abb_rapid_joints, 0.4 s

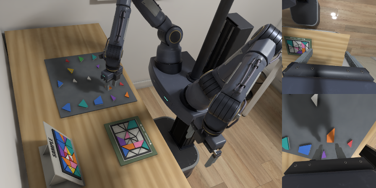R joints 5 44 21 112 -52 44 -58, 416 -120 44, 0 1 -100, -92 -40 0, 40. L joints 10 1 -22 95 -17 74 -28, 330 461 273, 0 0 -100, 0 100 0, 110. Torso joints 535. Base. Camera 825 749 1000, -40 -57 -71, -89 42 16
T_ROB_R: MoveAbsJ [4.7,43.6,21.0,112.1,-52.4,44.1,-58.1], vmax, fine, tool0;
T_ROB_R: g_MoveTo 40.4;
T_ROB_L: MoveAbsJ [9.7,0.8,-22.1,95.3,-17.3,73.9,-28.4], vmax, fine, tool0;
T_ROB_L: g_MoveTo 110.0;
Set_torso [535.2];
Set_base [0.0,0.0,0.0];

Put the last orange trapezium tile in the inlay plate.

T_ROB_R: MoveAbsJ [6.7,42.4,18.8,112.8,-52.4,42.5,-55.5], vmax, fine, tool0;
T_ROB_L: MoveAbsJ [9.7,0.8,-22.1,95.3,-17.4,73.9,-28.4], vmax, fine, tool0;
Set_base [-0.1,0.0,0.0];
